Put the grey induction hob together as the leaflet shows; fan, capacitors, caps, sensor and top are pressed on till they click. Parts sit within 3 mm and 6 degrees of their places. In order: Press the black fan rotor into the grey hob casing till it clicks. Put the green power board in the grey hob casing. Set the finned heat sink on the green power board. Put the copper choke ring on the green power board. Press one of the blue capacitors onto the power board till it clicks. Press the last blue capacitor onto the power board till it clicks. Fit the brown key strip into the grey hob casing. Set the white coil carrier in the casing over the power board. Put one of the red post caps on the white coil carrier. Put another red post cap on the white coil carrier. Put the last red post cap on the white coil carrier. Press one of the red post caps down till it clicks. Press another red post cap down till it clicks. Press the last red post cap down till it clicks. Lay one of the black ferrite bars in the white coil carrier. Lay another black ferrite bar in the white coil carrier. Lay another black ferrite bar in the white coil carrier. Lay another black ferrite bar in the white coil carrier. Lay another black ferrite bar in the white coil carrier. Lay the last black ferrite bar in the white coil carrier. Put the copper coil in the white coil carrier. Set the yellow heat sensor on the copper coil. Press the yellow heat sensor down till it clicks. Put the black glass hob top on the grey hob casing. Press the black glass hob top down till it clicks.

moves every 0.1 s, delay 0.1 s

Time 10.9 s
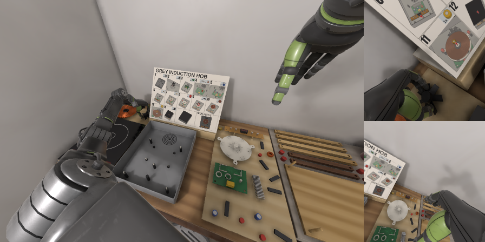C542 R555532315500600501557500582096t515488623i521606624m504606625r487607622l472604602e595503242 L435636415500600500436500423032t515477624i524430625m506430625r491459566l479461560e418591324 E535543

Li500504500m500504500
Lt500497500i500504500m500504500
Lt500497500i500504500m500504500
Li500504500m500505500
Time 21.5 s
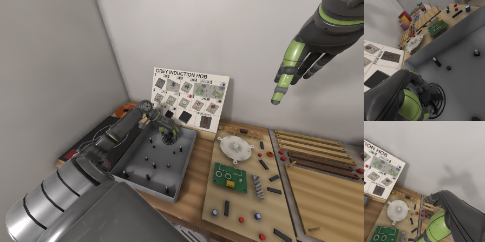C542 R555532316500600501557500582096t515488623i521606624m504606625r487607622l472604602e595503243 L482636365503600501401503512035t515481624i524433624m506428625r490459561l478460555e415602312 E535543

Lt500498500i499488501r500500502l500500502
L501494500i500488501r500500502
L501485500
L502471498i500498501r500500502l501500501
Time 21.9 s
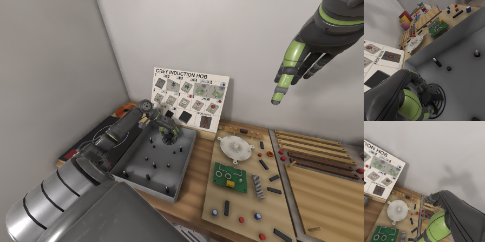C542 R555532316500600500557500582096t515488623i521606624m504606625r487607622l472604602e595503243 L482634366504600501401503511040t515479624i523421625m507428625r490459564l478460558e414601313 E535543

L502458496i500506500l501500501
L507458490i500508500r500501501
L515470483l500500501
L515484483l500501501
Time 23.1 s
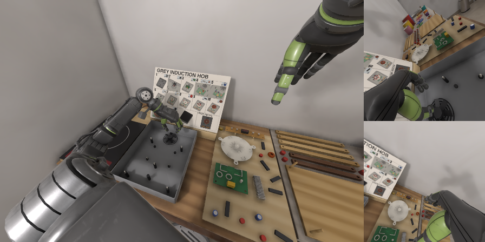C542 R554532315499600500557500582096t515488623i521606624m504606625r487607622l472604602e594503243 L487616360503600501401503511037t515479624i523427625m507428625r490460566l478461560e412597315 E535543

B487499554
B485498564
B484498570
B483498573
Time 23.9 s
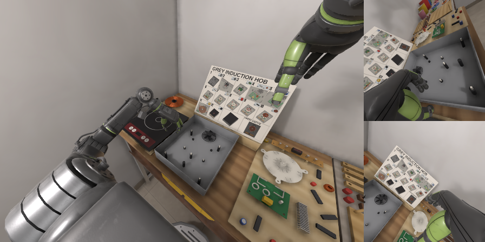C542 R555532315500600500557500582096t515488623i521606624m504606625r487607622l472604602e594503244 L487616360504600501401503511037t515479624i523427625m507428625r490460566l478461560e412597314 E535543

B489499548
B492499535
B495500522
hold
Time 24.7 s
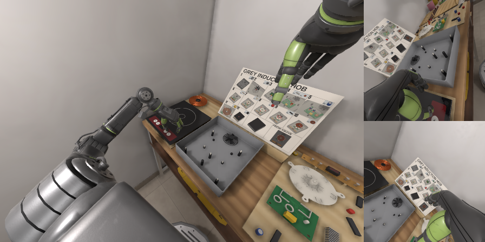C542 R555532316500600500557500582096t515488623i521606624m504606625r487607622l472604602e594503242 L487616360504600501401503511037t515479624i523427625m507428625r490460566l478461560e414597316 E535543

Ri496500500m500456485r500458494l502476507
Ri495500500m502444462r502436467l506446496
Ri496500500m502457456r503447447l507438468
Rm502480467r502475452l504460454
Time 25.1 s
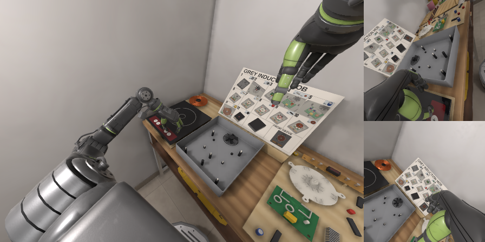C542 R554532315500600501557500582081t515488623i518606624m504563611r488565615l474579609e595503243 L487616360504600501401503511037t515479624i523427625m507428625r490460566l478461560e414597317 E535543

Rl502486464
Rm500498493r500500493
Rm500500495r500500498l501500497
Rl501500498
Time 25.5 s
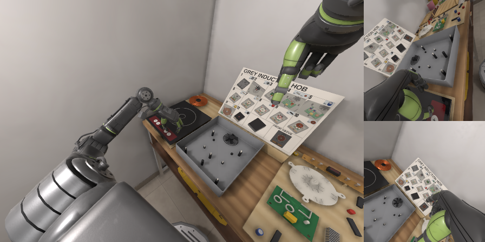C542 R554532315500600500557500582071t515488623i515605624m506543577r490540567l478538564e595503242 L487616360504600501401503511037t515479624i523427625m507428625r490460566l478461560e414597316 E535543

R499501498500500502500r500500499l501500498
R498504498499499504500
R496507498498499507500l500500498
R494510498498499510500
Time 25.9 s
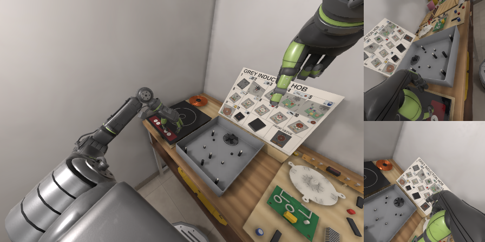C542 R554533315496600499557503582072t515488623i515605624m506544574r490540566l479538562e596505243 L487616360504600501401503511037t515479624i523427625m507428625r490460566l478461560e414597317 E535543

R492512498497498514500
R489514497496498517500l500501499
R488514497496498519500
R486514496495499522500e514520502
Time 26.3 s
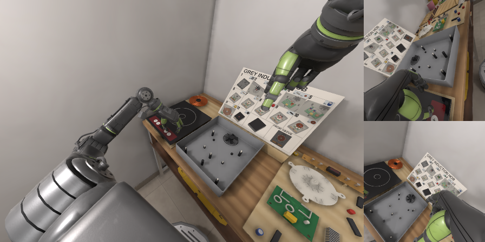C542 R549539315474596494552519583072t515488623i515605624m506544574r490540566l479539560e601512245 L487616360504600501401503511037t515479624i523427625m507428625r490460566l478461560e414597317 E535543

R484513494494499525500e515523501
R483511493493500528500e517527500
R484508492492501531500
R485504492491503533500
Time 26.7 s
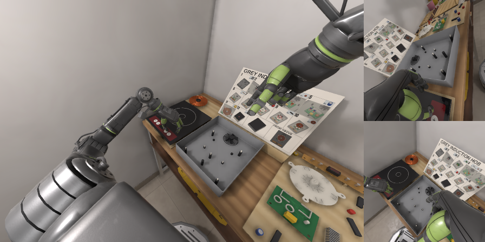C542 R541543313445582486541541581072t515488623i515605624m506544574r490540566l478539560e606520244 L487616360504600501401503511037t515479624i523427625m507428625r490460566l478461560e414597316 E535543

R488499493490504535500
R491495493489505537500
R496491494488507538500
R503487496486509540500e515540486
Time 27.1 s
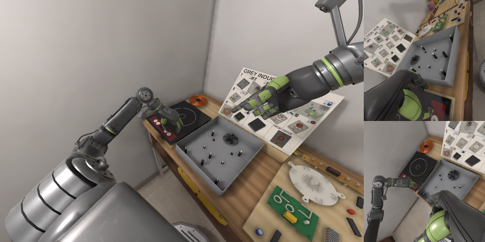C542 R534542310411541481516568571072t515488623i515605624m506544574r490540566l478539560e614536243 L487616360504600501401503511037t515479624i523427625m507428625r490460566l478461560e414597316 E535543

R510482499484510542500
R519478502483512545500
R528473507481514549500e509545478
R535467511481516550500e506538478
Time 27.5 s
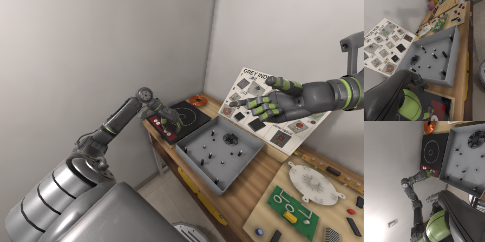C542 R538532311403477494477581554072t515488623i515605624m506544574r490540566l478539560e620554236 L487616360504600501401503511037t515479624i523427625m507428625r490460566l478461560e414597316 E535543

R536463513482516546500e504527481
R533462512484514541500e502517487
R530464512486513537500e501510492
R527467511487513534500e501504495
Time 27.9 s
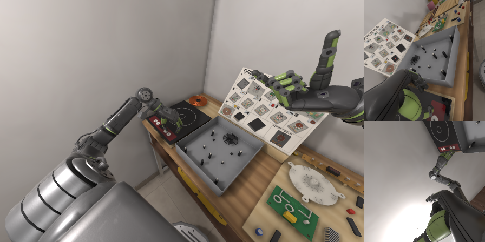C542 R554515318441424527436564543072t515488623i515605624m506544574r490540566l478539560e622566228 L487616360504600501401503511037t515479624i523427625m507428625r490460566l478461560e414597317 E535543

R524473509486512532500
R522478507485510530500
R521485506484509528500
R521493505483510527500
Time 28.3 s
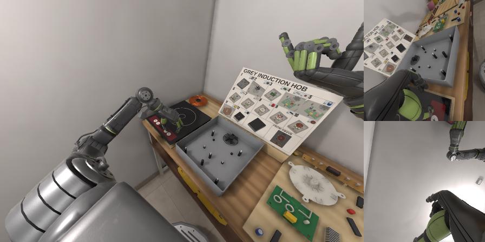C542 R567503324488415551419538544072t515488623i515605624m506544574r490540566l478539560e622567226 L487616360504600501401503511037t515479624i523427625m507428625r490460566l478461560e414597317 E535543

R522503504481510527500e500499500
R524515503479509528500e499503500
R527528502476509528500e501505495
R532541499473509530500e500508493
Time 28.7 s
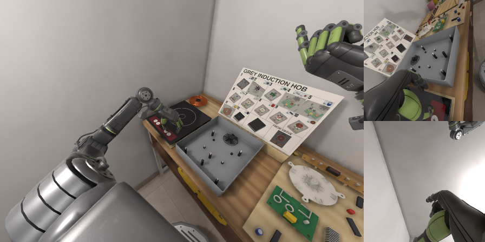C542 R578506328528436572414516548072t515488623i515605624m506544574r490540566l478539560e622566226 L487616360504600501401503511037t515479624i523427625m507428625r490460566l478461560e414597317 E535543

R535555494470509533500e501512487
R536569488467509534500e501516482
R533575481467509534500e500518479
R526576475468508533500e499518478
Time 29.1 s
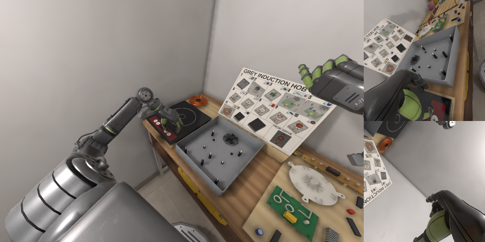C542 R593531326556493583417499556072t515488623i515605624m506544574r490540566l478539560e623571220 L487616360504600501401503511037t515479624i523427625m507428625r490460566l478461560e414597316 E535543

R519573469469507532500e499517475
R513567464471506529500e497517476
R507559461472506527500e497514477
R501552459474505525500e497510478
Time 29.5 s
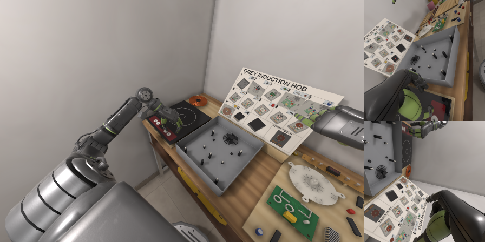C542 R602569311550560562428490568072t515488623i515605624m506544574r490540566l478539560e622581206 L487616360504600501401503511037t515479624i523427625m507428625r490460566l478461560e414597317 E535543

R497544459476504522500e497508478
R494536459478503520500e496508481
R493528461480502518500e497505482
R492523463482502516500e497504484
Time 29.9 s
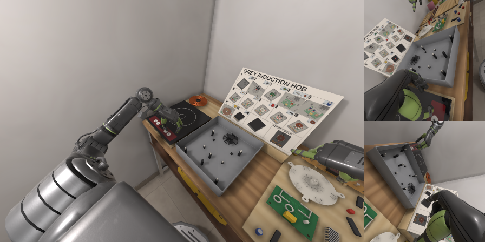C542 R600589293528590534434492575072t515488623i515605624m506544574r490540566l478539560e620584197 L487616360504600501401503511037t515479624i523427625m507428625r490460566l478461560e414597317 E535543

R492518466483501514500e497503486
R492513470486500512500e497502489
R493509475488501510500e498501490
R493507478490501508500e498501492
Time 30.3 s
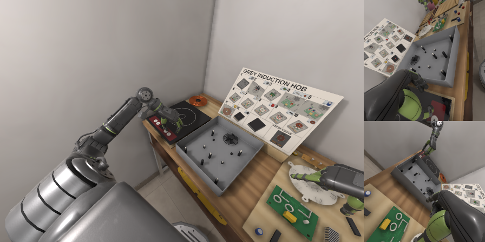C542 R596596280511598514436496577072t515488623i515605624m506544574r490540566l478539560e619585192 L487616361503600501401503511037t515479624i523427625m507428625r490460566l478461560e414597317 E535543

R494504482492500506500
R496503487494499505500
R498501492
R499500496499500501500
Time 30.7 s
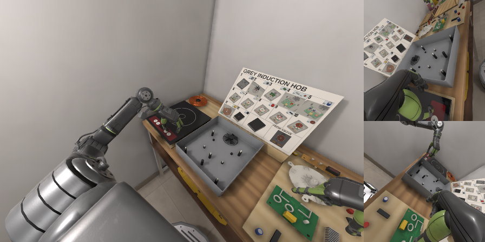C542 R594599272501600501437499577072t515488623i515605624m506544574r490540566l478539560e619585189 L487616361503600501401503511037t515479624i523427625m507428625r490460566l478461560e414597317 E535543

hold
hold
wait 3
R499498498
hold
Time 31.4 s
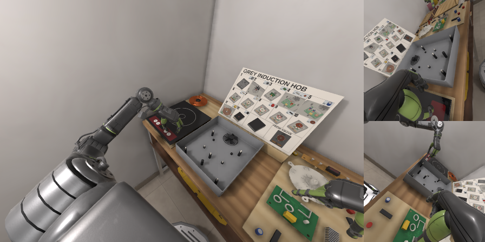C542 R593599271500600500437500577072t515488623i515605624m506544574r490540566l478539560e619584188 L487616361503600501401503511037t515479624i523427625m507428625r490460566l478461560e414597317 E535543

hold
R500500499t500501501i500498501
R500503499t500512501i500483501
R499506500i500484501
R498507500t500514501i500487500
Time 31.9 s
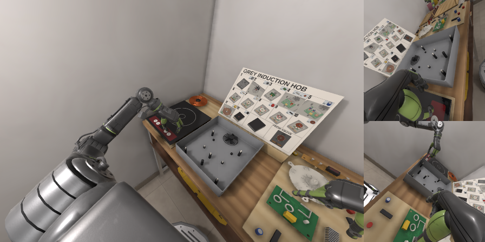C542 R593600271500600500437500577062t515492624i515595626m506544574r490540566l478539560e618585187 L487616361503600501401503511037t515479624i523427625m507428625r490460566l478461560e414597317 E535543

R498508500500500500500i500489500
R499511499t500505498i500487500
R500514499t500509499
R500517499t500511500i500495500
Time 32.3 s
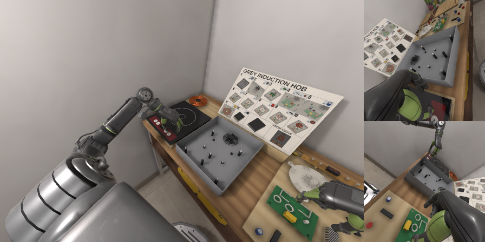C542 R593603271500600500437500577044t515504625i515582625m506544574r490540566l478539560e618586187 L487616361503600501401503511037t515479624i523427625m507428625r490460566l478461560e414597317 E535543

R499519499t500502500
R499519499t501513499i501486498m500500499r500501498l500500499
R499518499t500503500i500499500m501500500r500501500
R500517499t500504500
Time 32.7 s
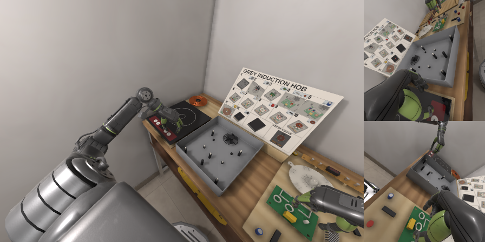C542 R593612272500600500437500577027t516515624i516571625m506543574r490540565l478539559e616589184 L487616361503600501401503511037t515479624i523427625m507428625r490460566l478461560e414597317 E535543

R500517498t499500501i499507501m500500501r500500501l501500500
R500516499
R499514499t500501500
R499512499
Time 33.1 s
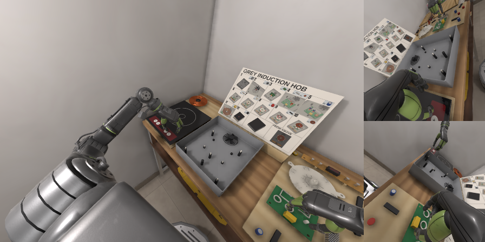C542 R593619271500600500437500577028t515517625i515576625m506543574r490541566l479539559e614590182 L487616361503600501401503511037t515479624i523427625m507428625r490460566l478461560e414597317 E535543

R500509499
R500508499
R499507499
R499504499
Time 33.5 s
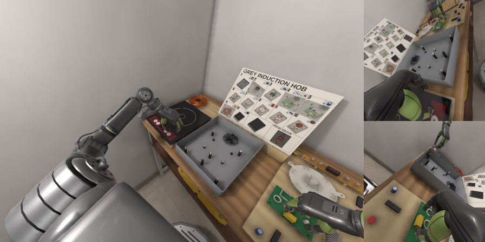C542 R593624271500600500437500578027t515517624i515576625m506543574r490541566l479539559e613592181 L487616361503600501401503511037t515479624i523427625m507428625r490460566l478461560e414597317 E535543

R500501499
hold
hold
R501500500
R503501502
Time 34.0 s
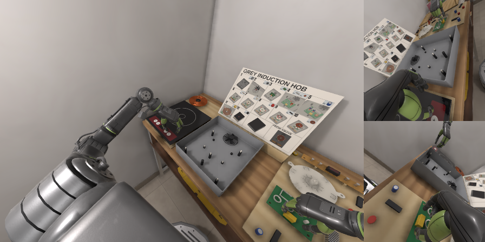C542 R593625271500600500437500578027t515517624i515576625m506543574r490541566l479539559e613592181 L487616361503600501401503511037t515479624i523427625m507428625r490460566l478461560e414597317 E535543

R504502502
R503502502500500499500
R502506501
R501509499
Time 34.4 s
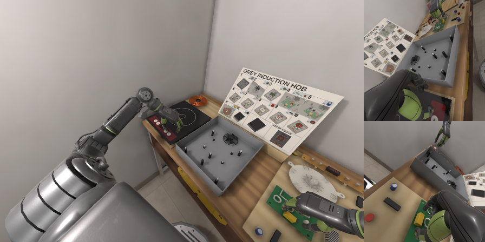C542 R594626273500600500437500577027t515517624i515576625m506543574r490541566l479539559e613593182 L487616361503600501401503511037t515479624i523427625m507428625r490460566l478461560e414597317 E535543

R499509499
R499506499
R500503499
R500501499
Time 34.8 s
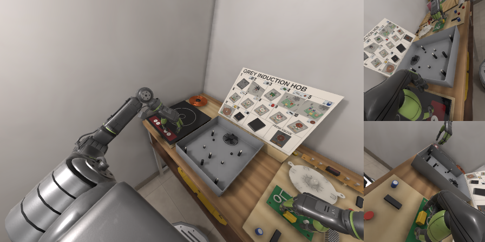C542 R595630273500600500437500578027t515517624i515576625m506543574r490541566l479539559e612594182 L487616361504600501401503511037t515479624i523427625m507428625r490460566l478461560e414597317 E535543

hold
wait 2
Rt500505500i500495500
hold
Ri500495500
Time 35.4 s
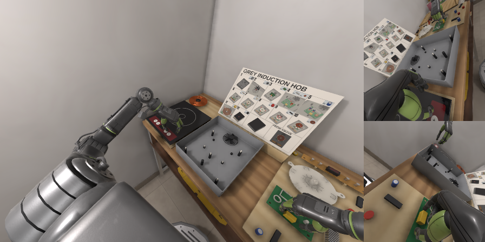C542 R595631273500600500437500578026t515518624i515575626m506543574r490541566l479539559e612594182 L487616361503600501401503511037t515479624i523427625m507428625r490460566l478461560e414597317 E535543

Rt500504500i500495500
Rt500504500i500495500
Rt500504500i500494500
Rt500504500i500494500
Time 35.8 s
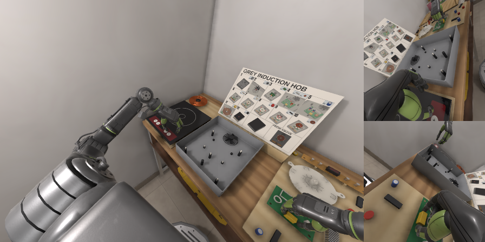C542 R595631273500600500437500578017t515524624i515569626m506543574r490541566l479539559e612594182 L487616361503600501401503511037t515479624i523427625m507428625r490460566l478461560e414597317 E535543

Rt499500500i500498500
Rt501513497i502487496m500500499r500500499l500500499
Rt502526491i504475490m500500497r500500497l500500497
Rt504535486i506467485
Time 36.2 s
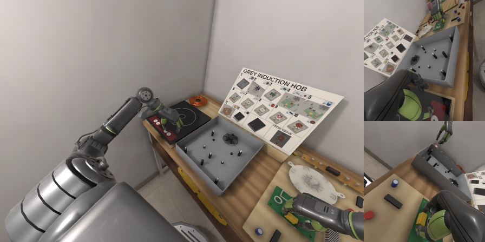C542 R595631273500600500437500578015t515525625i515566626m506543574r490541566l479539559e612594182 L487616361503600501401503511037t515479624i523427625m507428625r490460566l478461560e414597317 E535543

Rm500500497r500500497
R500493499t504535486i506467485m500500497r500500497l501501498
R500483499m500500497l501501498
R500470500m500500497r500500497l501501498
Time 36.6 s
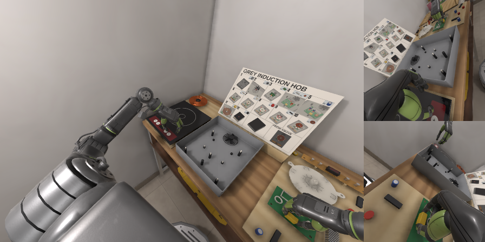C542 R595629273500600500437500577012t515527624i515565625m506544570r490540562l479540556e613593182 L487616361503600501401503511037t515479624i523427625m507428625r490460566l478461560e414597317 E535543

R500459500m500500497r500500497l500500498
R500455500
R499459500m500500497r500501497l500500498
R499471499
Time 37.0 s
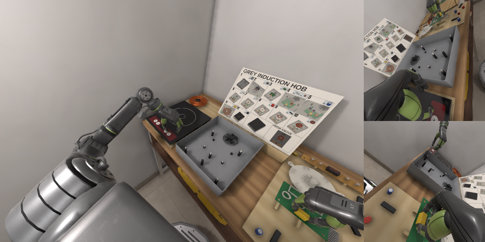C542 R595615273501600500437500577012t515527624i515565625m506544567r490540559l479540553e616589185 L487616361503600501401503511037t515479624i523427625m507428625r490460566l478461560e414597317 E535543

R500486499m500500497l500501498
hold
Rm500501498r500501499
hold
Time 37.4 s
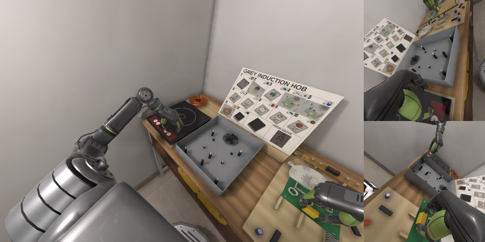C542 R595607273500600500437500577013t515527624i515565625m506544563r490541557l478541551e617587187 L487616361503600501401503511037t515479624i523427625m507428625r490460566l478461560e414597317 E535543

R494499506
R484498518r499501499l500501500
R475498530
R468498538
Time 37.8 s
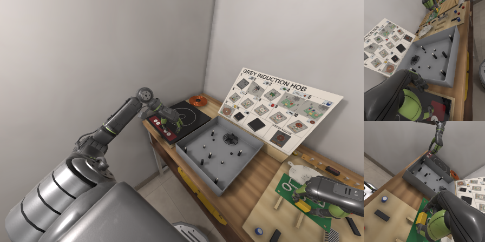C542 R589607280500600500437500577013t515527624i515565625m506545563r490543556l478542551e617591197 L487616361503600501401503511037t515479624i523427625m507428625r490460566l478461560e414597317 E535543

R465498541
R464498542
R465499541
R465499541501501501500
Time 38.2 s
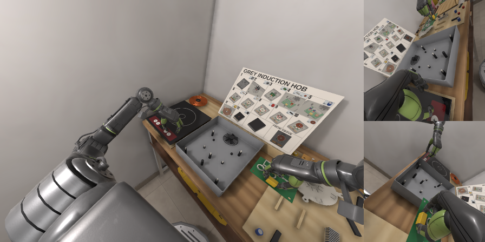C542 R574607298501600499437501577013t515527624i515565625m506545563r489543556l478542551e613595220 L487616360503600501401503511037t515479624i523427625m507428625r490460566l478461560e414597317 E535543

R465499542
R466499541501500500500
R466500541
R466503541
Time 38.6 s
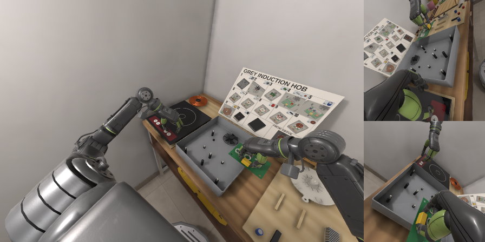C542 R561607315500600499437501578013t515527624i515565625m506545563r489543556l478542551e606596236 L487616360503600501401503511037t515479624i523427625m507428625r490460566l478461560e414597316 E535543

R466508540
R468514539
R472523534
R477533527
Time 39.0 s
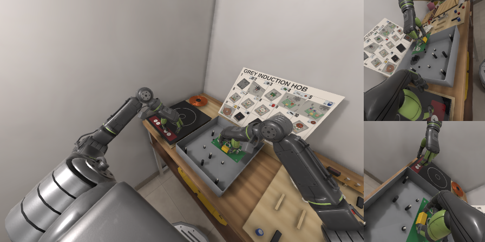C542 R545614334500600499437501578013t515527624i515565625m506545563r489543556l478542551e592595254 L487616360503600501401503511037t515479624i523427625m507428625r490460566l478461560e414597316 E535543

R485537517
R494533507
R499522500
R501510498
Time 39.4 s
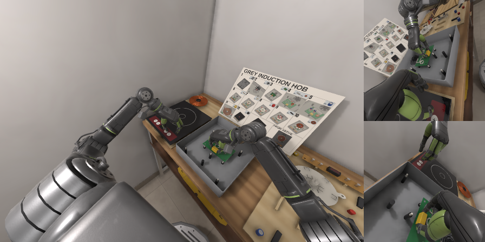C542 R541627339500600499437501578013t515527624i515565625m506545563r489543556l478542551e587598256 L487616360503600501401503511037t515479624i523427625m507428625r490460566l478461560e414597316 E535543

hold
hold
hold
R500499498501500499500
R500499498502501498500
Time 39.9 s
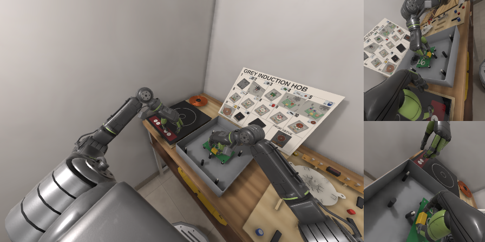C542 R541628339500600500437500578013t515527624i515565625m506545563r489543556l478542551e586600255 L487616360504600501401503511037t515479624i523427625m507428625r490460566l478461560e414597316 E535543

R499499498503501496500
R499499498503501495500
R499500498502501497500
R499502498
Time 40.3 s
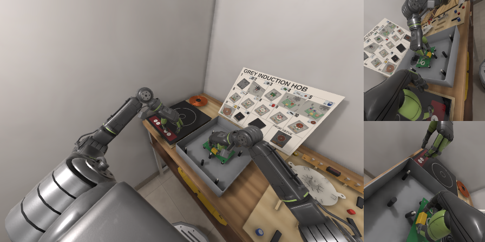C542 R540628339505600503438501578013t515527624i515565625m506545563r489543556l478542551e586600254 L487616360504600501401503511037t515479624i523427625m507428625r490460566l478461560e414597316 E535543

R500503499
R500503499
R500503498
R500503498
